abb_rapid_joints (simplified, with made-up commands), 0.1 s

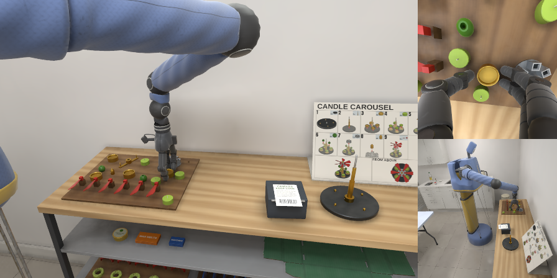R joints 83 22 -113 91 -64 -8 137, 753 -58 31, 1 0 -100, 93 36 1, 54, tips 0 -39 177, 15 37 178, -15 38 178. Torso joints 902. Base. Camera -92 -703 638, 80 43 -41, 45 -89 -5
MoveAbsJ [83.0,21.9,-113.0,90.5,-64.1,-7.7,137.4], v10, fine, tool0;
g_MoveTo 53.9;
Set_thumb [0.0,-39.0,176.6];
Set_index [15.2,36.9,178.0];
Set_middle [-15.2,37.7,177.9];
Set_torso [902.5];
Set_base [0.0,0.0,0.0];

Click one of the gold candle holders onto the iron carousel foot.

MoveAbsJ [83.0,21.7,-113.0,90.3,-64.3,-7.5,137.4], v10, fine, tool0;
g_MoveTo 35.5;
Set_thumb [0.0,-27.0,176.6];
Set_index [15.2,24.9,178.0];
Set_middle [-15.2,25.7,177.9];
